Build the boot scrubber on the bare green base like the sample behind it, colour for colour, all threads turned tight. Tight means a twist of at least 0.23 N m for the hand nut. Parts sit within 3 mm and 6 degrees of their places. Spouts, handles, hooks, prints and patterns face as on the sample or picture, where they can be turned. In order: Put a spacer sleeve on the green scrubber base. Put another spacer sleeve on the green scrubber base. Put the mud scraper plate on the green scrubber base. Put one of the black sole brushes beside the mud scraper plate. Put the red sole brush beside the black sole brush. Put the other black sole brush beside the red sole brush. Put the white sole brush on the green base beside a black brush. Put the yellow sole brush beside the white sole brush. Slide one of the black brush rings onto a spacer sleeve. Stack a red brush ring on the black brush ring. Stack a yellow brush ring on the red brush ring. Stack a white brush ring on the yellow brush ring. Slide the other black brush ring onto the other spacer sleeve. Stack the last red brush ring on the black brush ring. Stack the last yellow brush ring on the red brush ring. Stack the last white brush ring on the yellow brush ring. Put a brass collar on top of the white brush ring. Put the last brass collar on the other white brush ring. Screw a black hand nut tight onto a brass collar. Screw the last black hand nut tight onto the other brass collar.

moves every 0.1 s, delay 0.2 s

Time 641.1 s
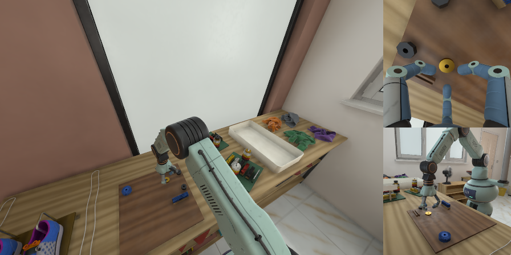C536 R459687372500600500415500448045t500469632i526515632m474515632e497564323

R500510500
R500504500i496498500
Rt500505501i496498500m504498500
Ri496498501m504498501
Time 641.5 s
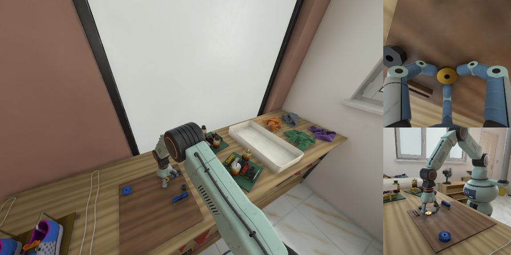C536 R459696373500600500415500448040t500471632i524514632m476514632e495570326

Ri496498500
Rt500500499i499499499m501499499
Rt500502498i495497497m504497497
Rt500505497i492495495m508495495
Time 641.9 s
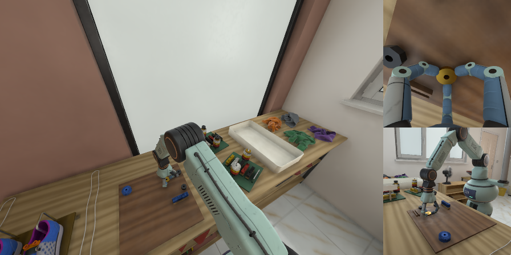C536 R459696373500600500415500448033t500475633i521512633m479512633e495570326

R501499500t500506497i491495495m508495495
R503490500
R507480501500501500500i493496496
R521475502500504500500
